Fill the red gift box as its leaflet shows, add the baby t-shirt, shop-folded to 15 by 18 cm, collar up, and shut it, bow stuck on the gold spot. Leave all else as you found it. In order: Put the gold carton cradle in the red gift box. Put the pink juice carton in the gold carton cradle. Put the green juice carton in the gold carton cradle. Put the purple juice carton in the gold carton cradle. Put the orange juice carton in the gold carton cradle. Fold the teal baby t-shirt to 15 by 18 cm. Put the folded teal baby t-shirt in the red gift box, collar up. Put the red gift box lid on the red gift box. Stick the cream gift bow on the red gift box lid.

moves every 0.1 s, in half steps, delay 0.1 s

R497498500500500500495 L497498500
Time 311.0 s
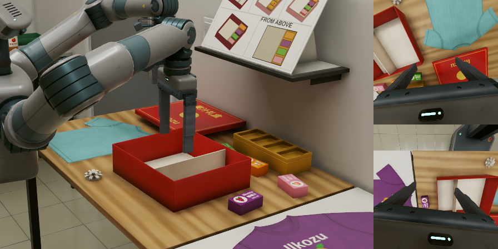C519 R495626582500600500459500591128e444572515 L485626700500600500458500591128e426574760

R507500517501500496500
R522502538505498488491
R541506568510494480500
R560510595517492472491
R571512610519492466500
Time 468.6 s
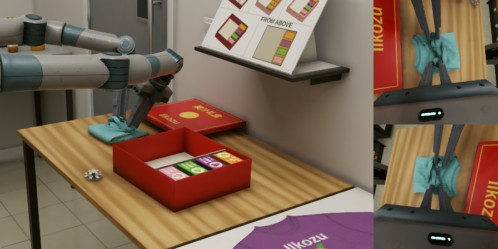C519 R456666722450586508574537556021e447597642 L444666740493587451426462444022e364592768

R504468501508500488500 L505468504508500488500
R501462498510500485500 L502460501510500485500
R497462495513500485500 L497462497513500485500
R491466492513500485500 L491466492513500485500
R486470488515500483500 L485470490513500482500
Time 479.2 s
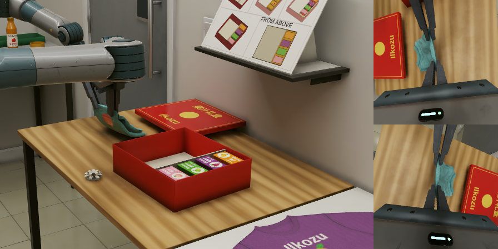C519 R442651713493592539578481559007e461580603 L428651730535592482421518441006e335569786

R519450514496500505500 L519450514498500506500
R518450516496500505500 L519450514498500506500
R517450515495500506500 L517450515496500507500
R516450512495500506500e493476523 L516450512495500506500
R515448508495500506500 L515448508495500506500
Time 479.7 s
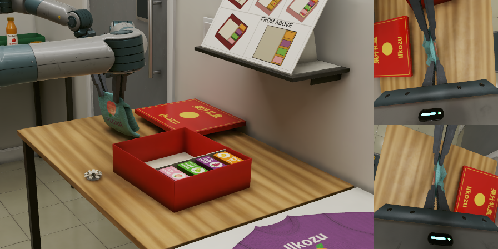C519 R447639716489593535579487560007e460574608 L433640733530593479420512441006e337565784

R512446505496500505500 L512446505496500505500e515478486
R510444501496500505500 L510444501496500505500
R511442496498500506500 L511444496496500505500
R509444492498500506500 L511444494496498505500
R509446489496500505500 L511446491498500506500
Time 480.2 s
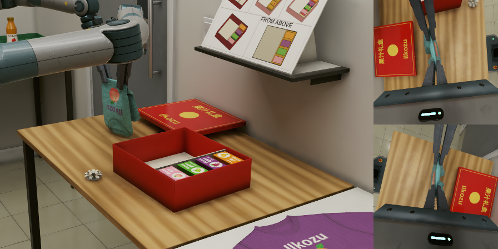C519 R449629717485593532580492560007e459569610 L436629734527593476420508440006e338561782

R508448485496500505500 L508448485498500506500
R507450480496500505500 L506448481498500506500
R505452473496500505500 L505452473496500505500
R508454467496500505500 L508454464496500505500
R509456460496500505500 L510458458496500505500
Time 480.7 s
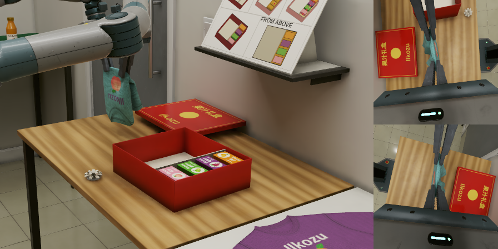C519 R451617713481594529580497560007e458564608 L438618730523594474420503440006e343555778

R510460455496500505500 L511460457496500505500
R511464454 L511466454
R511468454 L510470455
R510472453e502488464 L508472454
R507476450e502490462 L508474451
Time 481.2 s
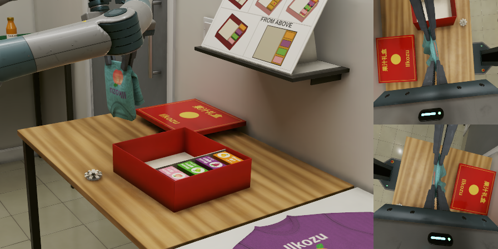C519 R454611704480594528580499560007e458562602 L440611721521594472420500440006e347552774

R506478447499500502500e502492459 L506478447
R505482449 L505480446
R506484454 L504486453
R502490464 L503490463e518488479
R499494477 L500494479
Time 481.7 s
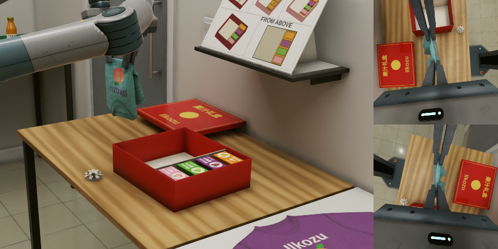C519 R456607693479594528580500560007e459560591 L442607710521594472420500440006e353548768

hold
hold
R497498500
hold
hold
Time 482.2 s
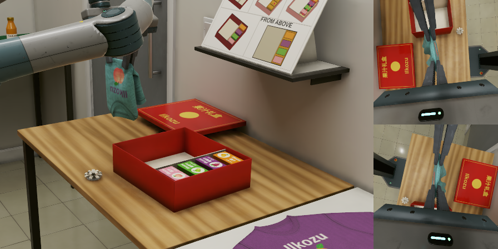C519 R456606692479594528580500560007e459560590 L443607709521594472420500440006e353547767

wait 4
R491500486 L491500489
R483502474 L483502474
R473504455 L472504456
R465504443 L465506443
R460506436 L462508437
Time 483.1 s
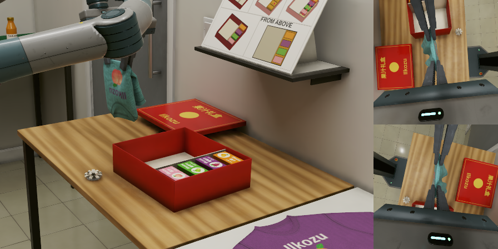C519 R453607687479594528580500560007e459560584 L440607704521594472420500440006e353545767

R459508435500502500500 L462508434
R460508436e494508437 L460508436
R460508436e492504437 L462508437
R459508435 L460508436499502502500
R459508435 L460508436
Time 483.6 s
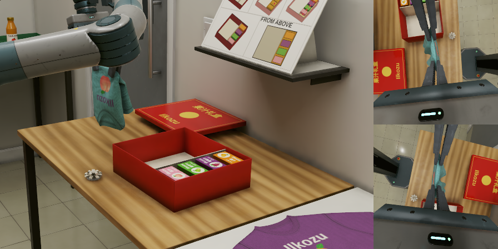C519 R446609675480594528581499559007e458561572 L433609692521594472420500440006e353543765

R459506435 L460508436
R460506436 L460508436e513482477
R460506436 L460508436500502500500
R458508436 L459506437
R458508436 L459508437
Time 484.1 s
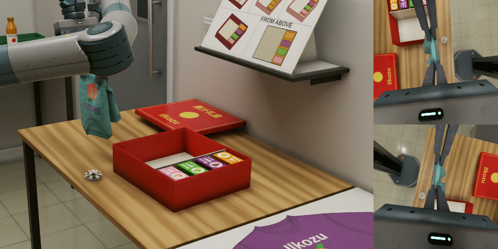C519 R438611659480594528581500559007e454564555 L425612676521594472419500441006e356538759

R458508436500502500500 L459508437
R460508436e476508439 L460508436
R462508437 L461506439
R465506446499500502500 L467506447
R472504459 L473504461
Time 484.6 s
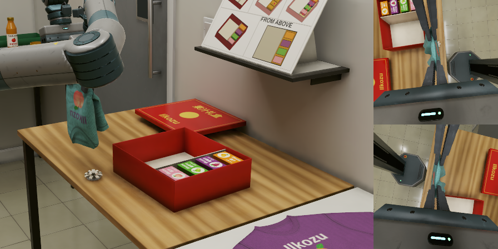C519 R429613645480594529581499558007e449566542 L417614663520594472419500441006e360534752

R481500476 L483502477
hold
hold
hold
hold
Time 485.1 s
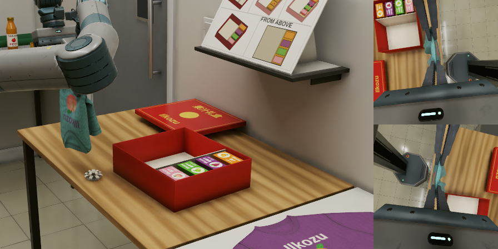C519 R427614641480594529581500558007e448567539 L414614659520594472419500441006e361533750

hold
hold
R496498502
L496498502
hold
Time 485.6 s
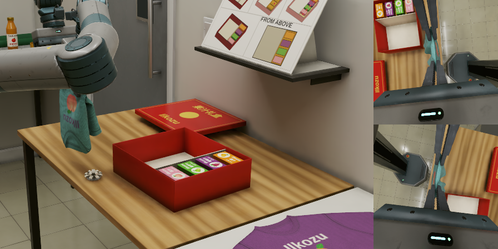C519 R427614641480594528581500558007e448567539 L414614658520594472419500441006e361533750

hold
hold
hold
B500499500
B501493500
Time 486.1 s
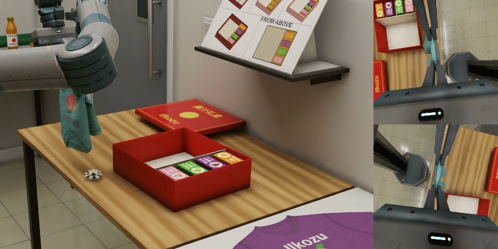C519 R427614641480594528581500558007e448567539 L414614659520594472419500441006e361533751

B503480500
B505466500
B506454500
B507447499
R501500496 B507443499
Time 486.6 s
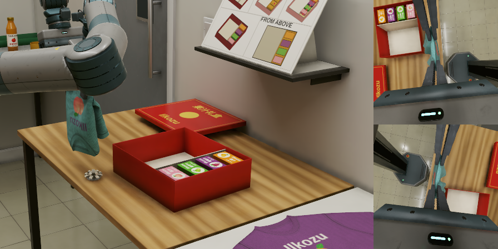C519 R437614629480594528581500558007e460567525 L424614647520594472419500441006e373533736

B507444500
B507449500
B506458500
B504470500
B502484500
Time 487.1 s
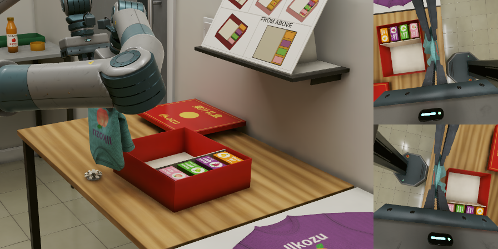C519 R455614608479594529581500558007e476567506 L442614625520594472419500441006e389533717

hold
hold
hold
hold
hold
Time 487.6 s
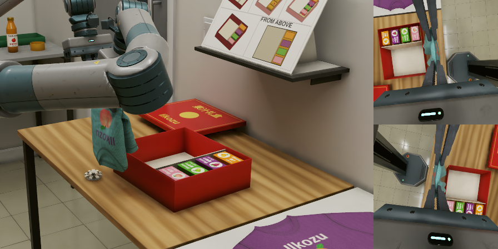C519 R455614608480594528581500558007e477567505 L443614625521594472419500441006e390533717

hold
hold
hold
hold
hold
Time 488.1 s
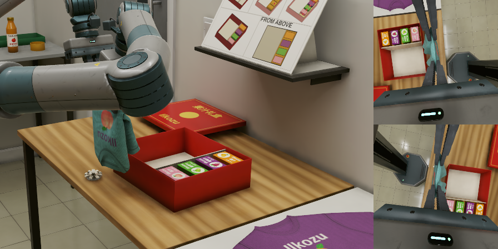C519 R456614607480594528581500558007e477567505 L443614624520594472419500441006e390533716

hold
hold
hold
hold
hold
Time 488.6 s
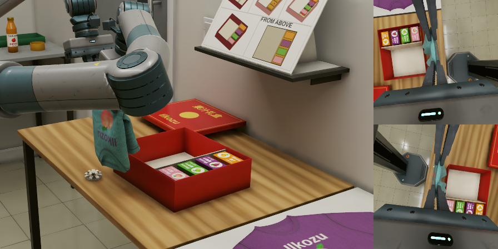C519 R456614607480594529581500558007e477567505 L443614624520594472419500441006e390533716

hold
hold
hold
hold
hold
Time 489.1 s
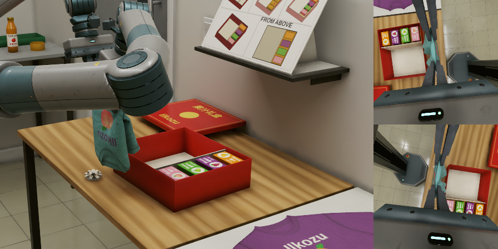C519 R456614607480594528581500558007e477567505 L443614624520594472419500441006e390533716

hold
hold
hold
hold
R494508500 L494508500
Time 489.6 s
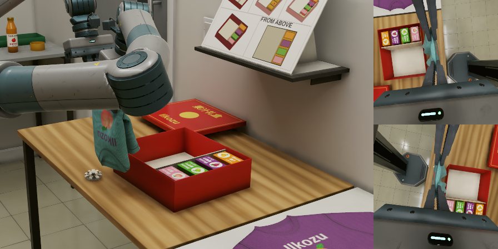C519 R456614607480594528581500558007e477567505 L443614624520594472419500441006e390533716

R493518502 L493518502
R493532502 L490532502
R493540502 L492540503
R493546502 L492546503
R495546503 L493546505
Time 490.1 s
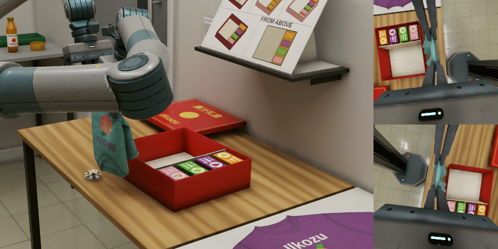C519 R455619607480594528581500558007e477569505 L443619624520594472419500441006e391535717

R500546506 L499546507
R508542509 L508544509
R518532516 L518532516
R528520522499498502500 L528520522499500502500
R534510528e515500529 L534508528e502526515
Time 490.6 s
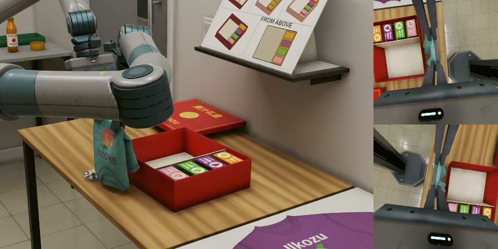C519 R456629608480594528581500558007e478574505 L444629626520594472419500441006e394540718

R536504529497500503500 L535504530497500503500e501528517
R536500529496500505500 L535502530496500505500e502528515
R536498529496500505500 L536500529495500506500
R536498529496500505500 L537500527495500506500
R536500529495500506500 L537500527495500506504
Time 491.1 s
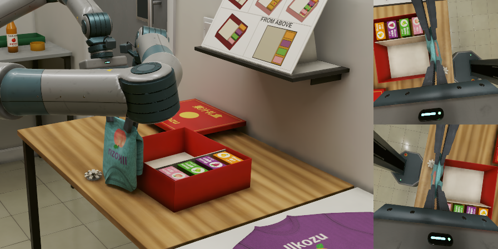C519 R465630614476594526581504559007e481573512 L452630632517594470419496442006e394546721

R534502528495500506500 L536502529495500506500
R534504528495500506500 L536504529495500506500
R534508528495500506500 L534508528495500506500
R534510528495502506500 L533512526495500506500
R533514526495500506500 L533514526495500506500
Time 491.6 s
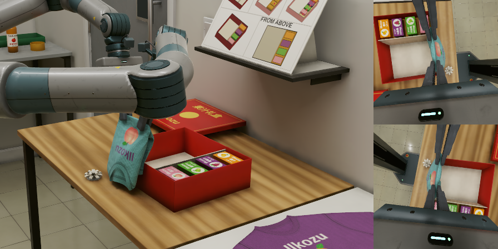C519 R474632621471593522580511558007e485574522 L461632639512593465419489442006e396555724

R533518523495500506497 L531518525495500506500
R530522524496500505500 L530522524496500505500
R530526524496500505500 L528526522496500505500
R527528524496500505500e510508538 L527530521498500506500
R527532521496500505500 L527532521
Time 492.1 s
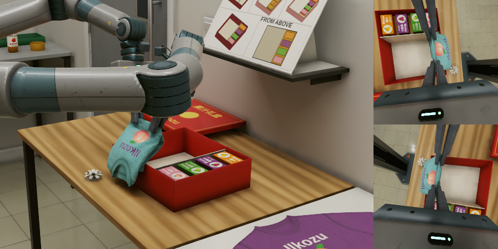C519 R481636626467593519580516558006e487577529 L468636643508592462420484443006e398561724

R524532521 L524534521497500503500
R524534518497502503500 L524534521497498503500e514532493
R521536518 L521534518497498503500
R522536517497500503500 L520536517497500503500
R520538517 L518538516
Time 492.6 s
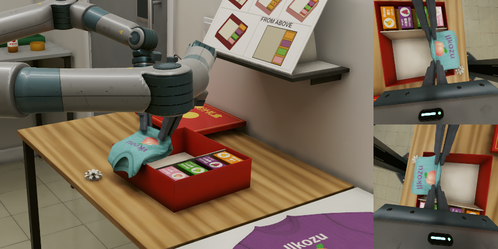C519 R486643630464592517580520557006e489579536 L474643648505592460421480443006e401569723

R518538516499500502500 L518540516499500502500
R514534512 L515534513
R509526508 L511526509
R503514505500500500500 L503514505
L500506503500500500500
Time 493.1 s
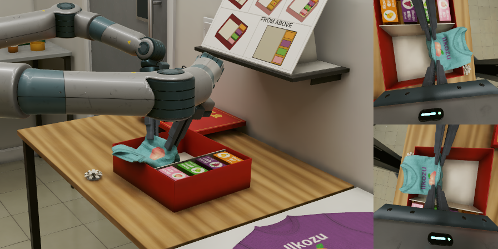C519 R491651633463591517579522557006e490583540 L478652651504591460421478443006e403575721

hold
hold
hold
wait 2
R505500504 L502498504499500502500
R511502509499500502500 L509500508
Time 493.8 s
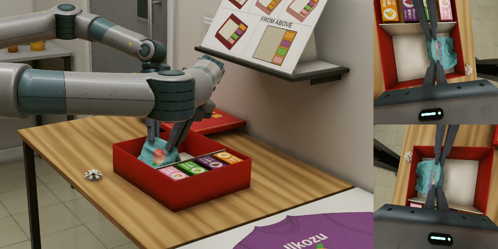C519 R491652633463591517579522557006e490584541 L478653651504591460421478443006e403576721

R518504516 L518504516
R524508521 L524510521
R527510524 L527512524
R528512522 L528512522
R527512521 L528512522
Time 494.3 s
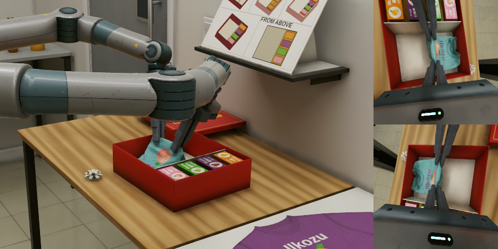C519 R496654636462591516579523557006e491585546 L483654654503591459421477443006e405579719

R527514521 L527514521
R525516520 L527518521
R526518522 L524518521501500498500
R524520521500500497500 L524520521
R524520521 L524520521
